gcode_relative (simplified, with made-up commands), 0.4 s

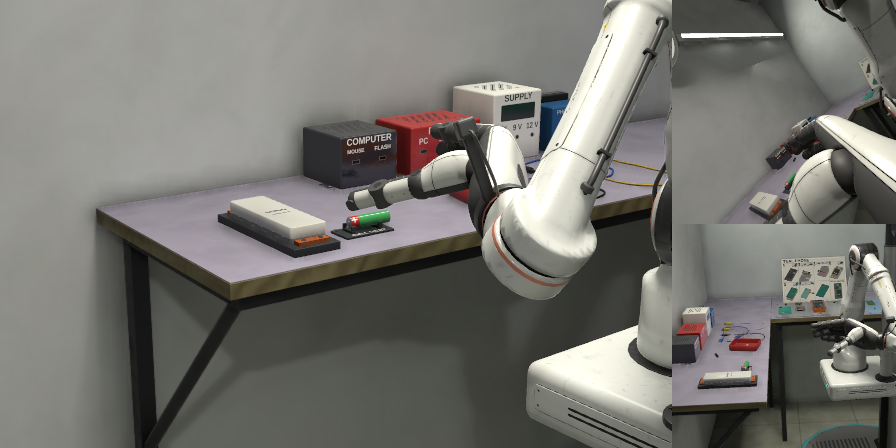R 234 342 177, 97 15 -19, 20 -94 27, 136, tips 21 -15 175, 30 148 177, 6 149 178, -18 150 173, -40 147 146. Camera -713 1162 471, 77 -58 -28, -61 -80 0

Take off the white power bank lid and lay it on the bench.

G91 G1 X-0.3 Y0.0 Z-0.5 A0.0 B0.0 C0.0 S119.0
M100 (index) -6.2 0.0 0.0
M100 (middle) 1.0 -63.5 -21.0
M100 (ring) 1.0 -59.0 -9.0
M100 (little) 2.0 -31.0 9.0
